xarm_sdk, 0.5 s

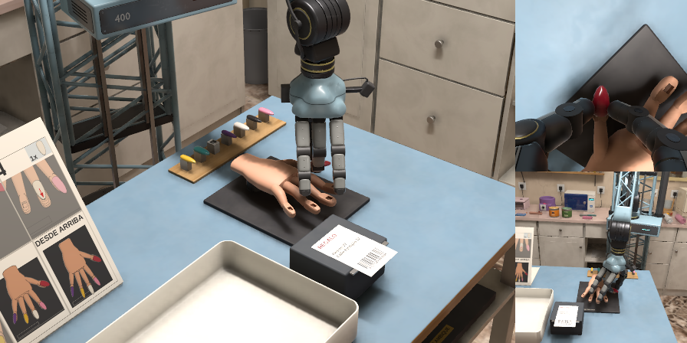R 694 79 887, 3 -1 -100, 86 -52 3, 13, tips 0 -19 175, 30 116 164, 0 17 178, -30 115 165. Camera 1779 -735 1751, -71 44 -55, 54 84 -2
arm.set_servo_cartesian([694.4, 78.8, 887.5, 178.3, -0.3, 58.9])
arm.set_gripper_position(75)
arm.move_thumb(0.0, -19.3, 175.3)
arm.move_index(30.3, 116.2, 163.6)
arm.move_middle(0.0, 17.4, 177.8)
arm.move_ring(-30.3, 115.1, 164.8)

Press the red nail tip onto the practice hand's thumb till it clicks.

arm.set_servo_cartesian([694.8, 78.8, 891.3, 178.4, -0.2, 58.9])
arm.set_gripper_position(1)
arm.move_thumb(0.0, -14.9, 174.3)
arm.move_index(30.3, 109.3, 168.4)
arm.move_middle(0.0, 10.4, 175.8)
arm.move_ring(-30.3, 110.0, 168.2)
